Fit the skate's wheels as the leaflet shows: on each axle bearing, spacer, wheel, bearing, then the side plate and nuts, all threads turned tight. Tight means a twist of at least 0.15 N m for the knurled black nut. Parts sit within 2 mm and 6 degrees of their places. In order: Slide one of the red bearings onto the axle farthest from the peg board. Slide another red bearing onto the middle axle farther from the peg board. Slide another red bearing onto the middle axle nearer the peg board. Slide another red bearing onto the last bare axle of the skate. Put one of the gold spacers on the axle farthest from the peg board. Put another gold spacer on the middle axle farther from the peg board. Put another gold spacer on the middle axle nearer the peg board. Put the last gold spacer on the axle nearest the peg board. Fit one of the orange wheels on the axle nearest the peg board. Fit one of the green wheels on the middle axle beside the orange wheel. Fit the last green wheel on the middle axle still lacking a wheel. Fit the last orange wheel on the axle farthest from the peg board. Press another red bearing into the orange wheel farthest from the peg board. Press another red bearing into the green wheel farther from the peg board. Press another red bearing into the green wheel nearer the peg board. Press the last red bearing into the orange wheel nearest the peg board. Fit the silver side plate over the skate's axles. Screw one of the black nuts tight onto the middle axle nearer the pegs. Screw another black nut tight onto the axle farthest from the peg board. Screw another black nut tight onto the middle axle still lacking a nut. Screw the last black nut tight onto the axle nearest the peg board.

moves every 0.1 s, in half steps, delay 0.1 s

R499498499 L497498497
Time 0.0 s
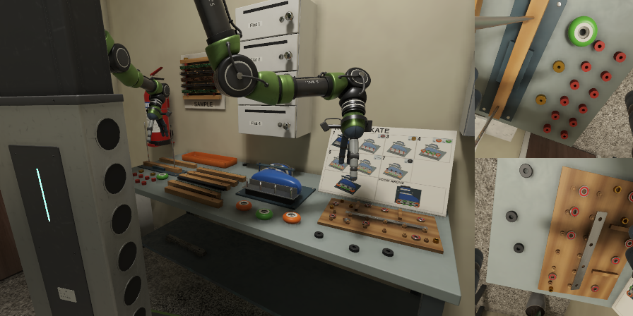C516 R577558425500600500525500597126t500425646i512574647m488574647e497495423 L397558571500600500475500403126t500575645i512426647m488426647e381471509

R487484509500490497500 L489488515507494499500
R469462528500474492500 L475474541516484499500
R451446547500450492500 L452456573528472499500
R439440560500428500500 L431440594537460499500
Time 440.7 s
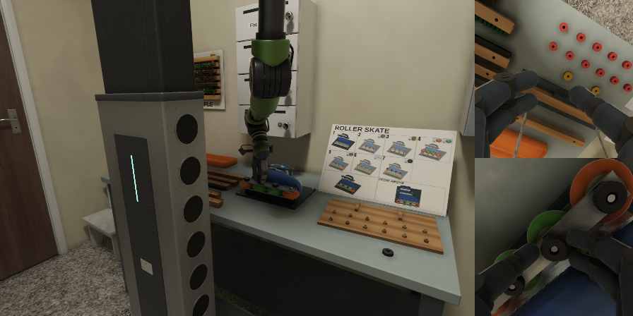C516 R520587487499600500454500589025t500478646i512520647m488521647e520496423 L394539544500600500402500520028t500523646i512478646m488478646e436495459

R501498498501348498500
R501498498501348498500
R500500497501348498500
R500500497502348501500
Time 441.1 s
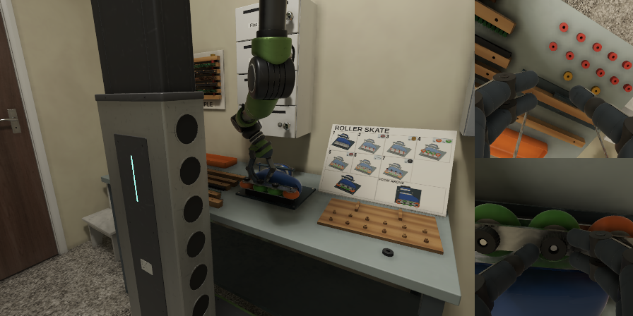C516 R520587487499600500402499520025t500478646i512520647m488521647e521496412 L394539544500600500402500520028t500523646i512478646m488478646e436495459

R500500497502348501500
R500498497502348501500
R501500498503360500500
R498502499504378501500
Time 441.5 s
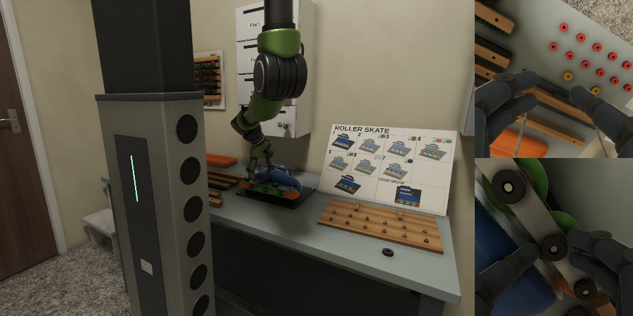C516 R520587487499600498417498445025t500478646i512520647m488521647e523496402 L394539544500600500402500520028t500523646i512478646m488478646e436495459

R498502499504396501500
R500502500503416503500
R502500501503448500500
R502500501
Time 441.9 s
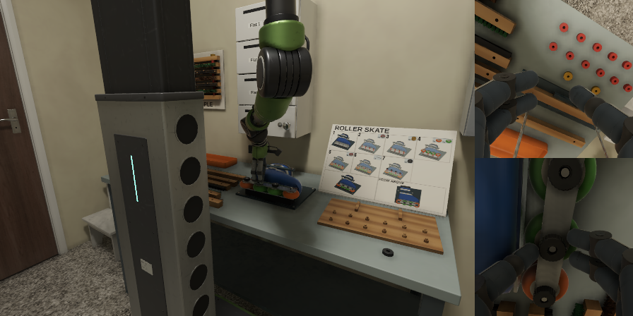C516 R520588487500600499469499405026t500478646i512520647m488521647e523495393 L394539544500600500402500520028t500523646i512478646m488478646e436495459

hold
hold
Rt500504500i500498500m500497500
Rt500506500i500495500m500495500
Rt500506500m500495500
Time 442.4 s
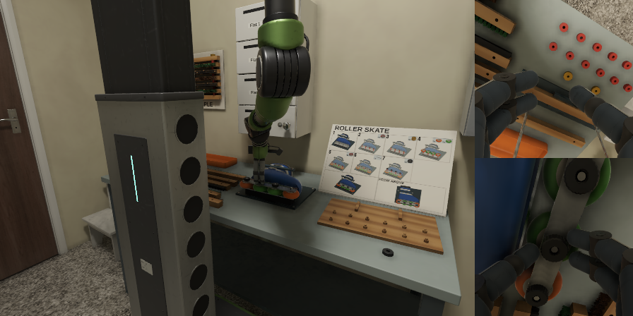C516 R520588487500600500478500402025t500479646i512520647m488520647e523494393 L394539544500600500402500520028t500523646i512478646m488478646e436495459

Rt500502499i500498500m500498500
Rt500505498i500499499m500499499
Rt500508496i500496498m500496498
Rt500512495i500493497m500493497
R500500497499522502500
R501498496499552502500
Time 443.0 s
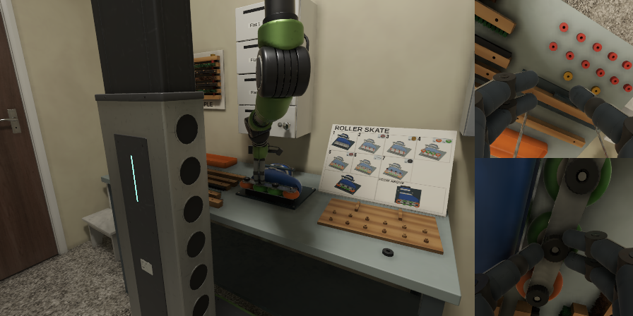C516 R520588487500600500478500402016t500483645i512516646m488516646e523494393 L394539544500600500402500520028t500523646i512478646m488478646e436495459

R501498496500578500500
R500498497501598498500
R500498497501620498500
R500498497500638500500
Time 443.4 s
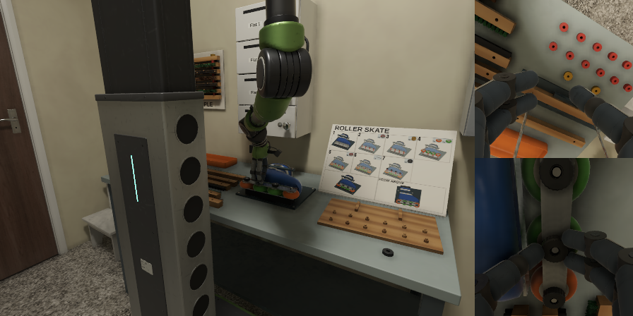C516 R520588487499600499438499421016t500483645i512516646m488516646e524495398 L394539544500600500402500520028t500523646i512478646m488478646e436495459

R500498497498650499500
R500498497498654499500
R498498496497654497500
R498498496497654497500
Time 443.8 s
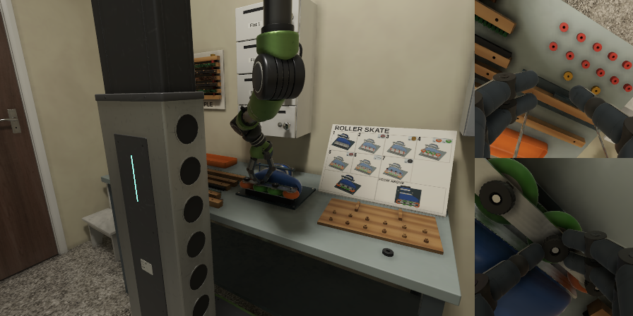C516 R520588487498600500401498484016t500483645i512516646m488516646e522496408 L394539544500600500402500520028t500523646i512478646m488478646e436495459

R498498496498654499500
R497498497497654500500
R497498497497654500500
R497496497497654500500
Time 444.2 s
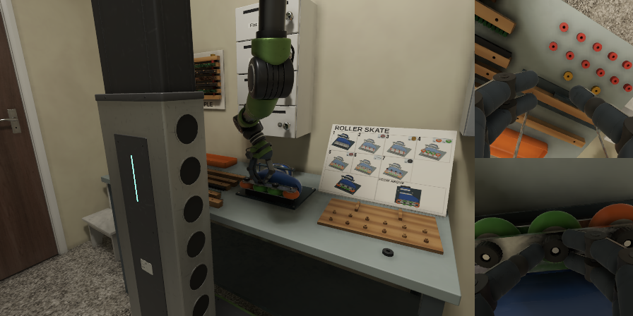C516 R520588487499600501426499568016t500483645i512516646m488516646e520496420 L394539544500600500402500520028t500523646i512478646m488478646e436495459

R497496497497654500500
R498498499499652502500
R497498500499652502500
R497496500499652502500
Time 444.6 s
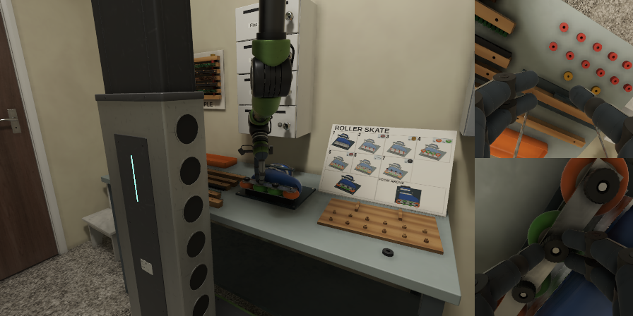C516 R520588487500600501507499600016t500483645i512516646m488516646e521495426 L394539544500600500402500520028t500523646i512478646m488478646e436495459

R497496500499652502500
R500498500499652502500
R500498500500652500500
R500498500500654500500
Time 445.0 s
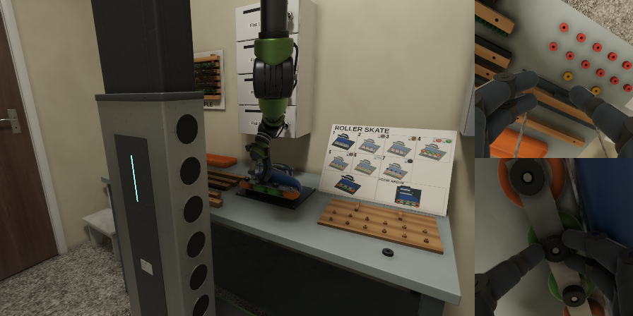C516 R519588487500600500582500557016t500483645i512516646m488516646e522496419 L394539544500600500402500520028t500523646i512478646m488478646e436495459

R500496500500654500500
R500498500500652500500
R501498498501652498500
R501498498501642498500
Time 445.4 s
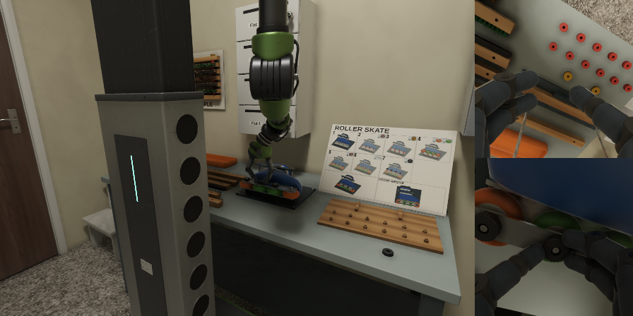C516 R519588487500600499596500471016t500483645i512516646m488516646e520496406 L394539544500600500402500520028t500523646i512478646m488478646e436495459

R501496498503624500500
R501498496503604500500
R501498496501588498500
R500498497501560498500t500509497i500493498m500493498
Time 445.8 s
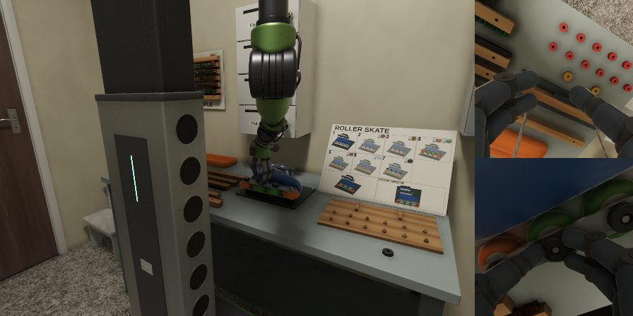C516 R520588487499600499548500412016t500483645i512516646m488516646e519495395 L394539544500600500402500520028t500523646i512478646m488478646e436495459

hold
hold
hold
hold
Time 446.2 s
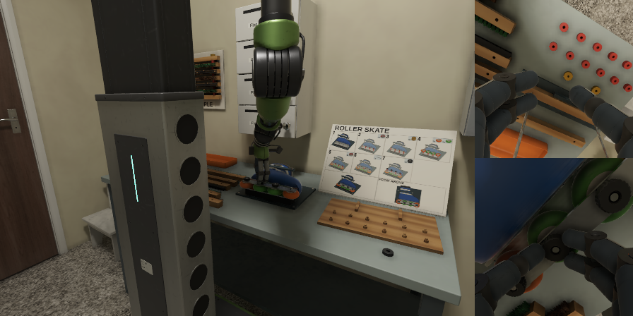C516 R520588487499600500523500403016t500483645i512516646m488516646e520494393 L394539544500600500402500520028t500523646i512478646m488478646e436495459

hold
hold
R500496497
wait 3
Rt500505499i500497499m500497499
Rt500501500i500499500m500501500
Rt500499500i500502500m500502500
Rt500498500i500503500m500503500
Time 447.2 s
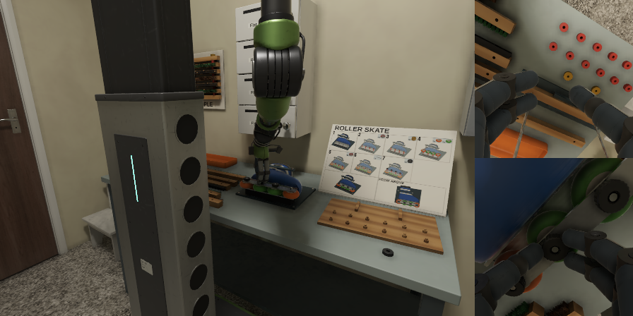C516 R520588487499600500524500403018t500482646i512516646m488516646e520494393 L394539544500600500402500520028t500523646i512478646m488478646e436495459

R500498497
hold
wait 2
R500498497500484500500
R500498497500456500500
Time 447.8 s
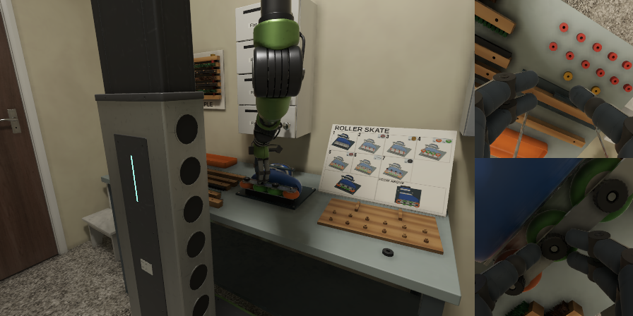C516 R520587487499600500524500403022t500480646i512519646m488519646e520494392 L394539544500600500402500520028t500523646i512478646m488478646e436495459

R500496497500430500500t500500499
R498496499502410501500t500500499
R498496499502388501500t500500499
R500498500502368501500
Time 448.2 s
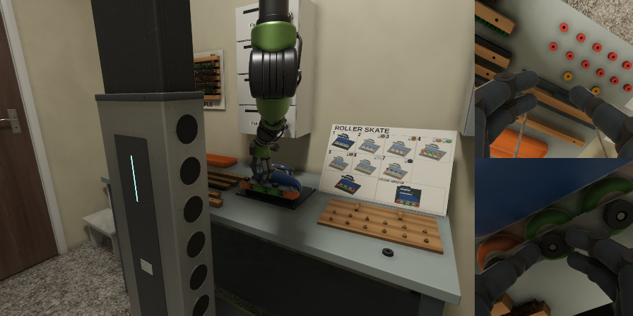C516 R519587486500600499567500426022t500480645i512519646m488519646e518495396 L394539544500600500402500520028t500523646i512478646m488478646e436495459

R499498502502356501500i500501500m500501500
R499500502502352501500
R500500500500350500500t500499500
R501500498500350500500t500499501i500501500m500501500
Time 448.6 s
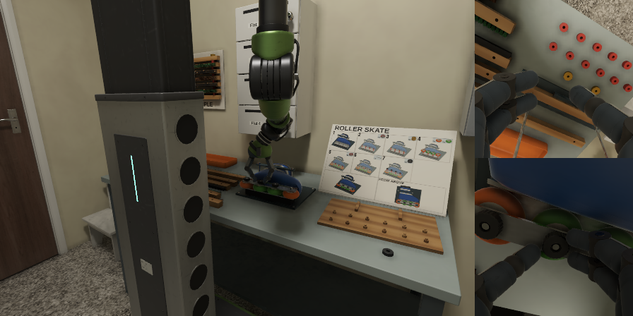C516 R519587487500600501600500491023t500479645i512520646m488520646e520496406 L394539544500600500402500520028t500523646i512478646m488478646e436495459

R501498498500350500500
R501498496498352499500
R501498496498352499500
R501500496498352499500
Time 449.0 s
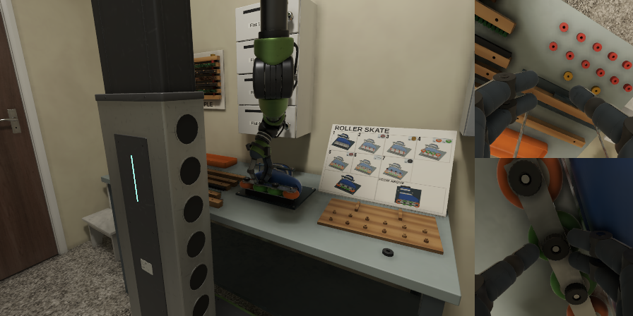C516 R519587487500600501571499571025t500478646i512520646m488520646e522496419 L394539544500600500402500520028t500523646i512478646m488478646e436495459

R501502498498350499500
R501504498498366499500
R498502499498410499500
R500500497497456500500
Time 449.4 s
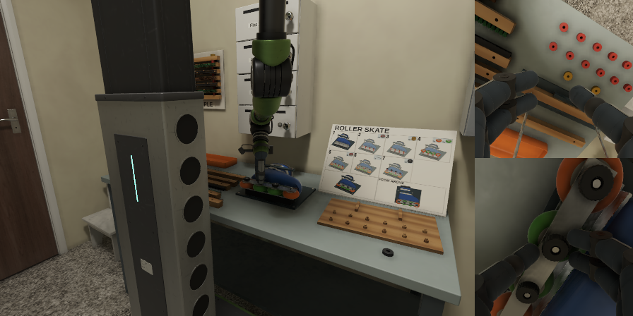C516 R520588487500600500495500600025t500478646i512520646m488520646e521495425 L394539544500600500402500520028t500523646i512478646m488478646e436495459

hold
hold
hold
Rt500505500i500496500m500496500
R498500499
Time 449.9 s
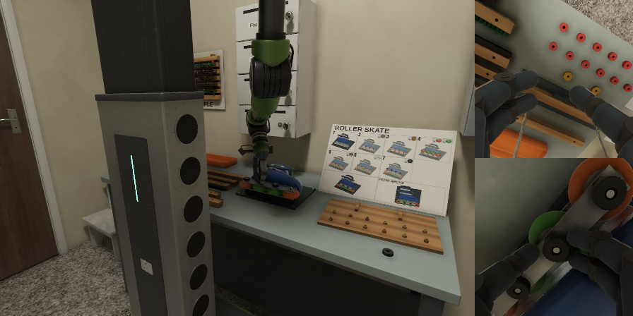C516 R520588486500600499484501599024t500479646i512520646m488520646e520495426 L394539544500600500402500520028t500523646i512478646m488478646e436495459

Rt500505500i500496500
Ri500496500m500501500
Rt500500499i500495500m500501500
Rt500503499i500499500m500499500
Rt500513495i500492497m500491497
Rt500519492i500488495m500486495
R500500497503514500500t500514495i500491496m500491497
